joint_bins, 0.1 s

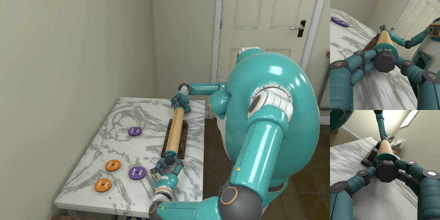R joints 6 41 0 97 131 -83 -37, 332 -208 51, 1 100 1, 79 -2 62, 32, tips 0 -24 145, 12 25 146, -12 26 146. L joints 37 77 -66 97 4 65 166, 339 198 53, -1 -100 2, -87 1 49, 32, tips 0 26 145, 12 -24 146, -12 -24 146. Torso joints 477. Base. Camera 235 934 721, 13 -85 -51, -99 -14 -3

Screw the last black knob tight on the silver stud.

128 133 123 128 133 133 156 58 128 128 128 128 130 128 128 126 128 123 126 136 127 123 128 101 36 128 130 128 128 128 128 128 128 127 128 128 128 128
